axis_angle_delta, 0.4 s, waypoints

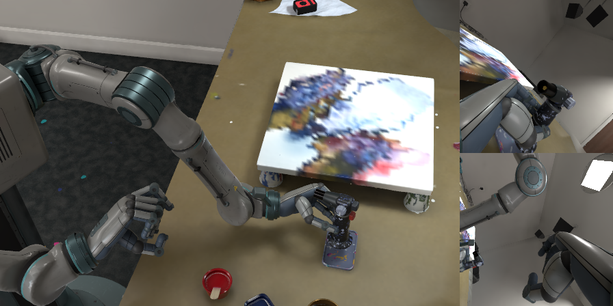R 549 104 1069, 66 66 -35, -24 63 74, 19, tips 16 21 105, 17 74 105, 6 36 86, -8 31 78, -18 32 70. L 676 443 847, 99 3 -14, 2 -99 -11, 28, tips 15 -15 123, 20 -59 122, 4 -57 123, -13 -54 120, -28 -54 107. Camera 1021 -245 1831, -48 50 -72, 75 66 -4

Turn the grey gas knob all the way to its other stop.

right position: 0.0 0.0 0.0; rotation: 0.05 0.34 -0.94 0.4; gripper: 1.9; thumb: 0.0 0.0 0.0; index: 0.0 0.0 0.0; middle: 0.0 0.0 -0.1; ring: 0.0 0.0 0.0; little: 0.0 0.0 0.0
left position: 0.1 0.3 -0.8; rotation: -0.02 -0.02 1.00 0.2; gripper: 1.2; thumb: 0.3 -4.3 -1.7; index: 0.0 1.6 -0.6; middle: 0.1 2.1 -1.3; ring: 0.1 0.6 -0.3; little: 0.0 0.0 0.0
